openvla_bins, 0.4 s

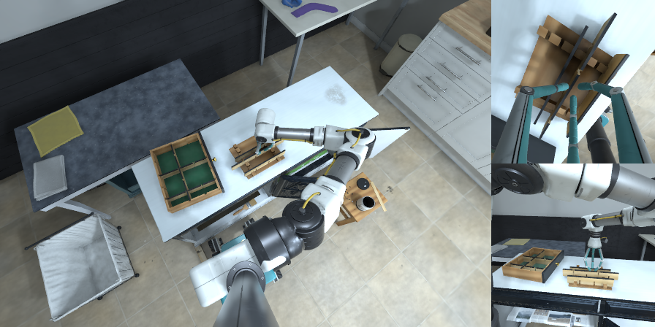R 87 -76 1195, 1 38 92, 52 79 -33, 22, tips 0 -18 200, 15 9 200, -15 9 200. Camera 1157, 0 -38 -92

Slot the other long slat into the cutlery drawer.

127 131 137 128 128 128 33 128 128 128 128 128 128 128 128 128
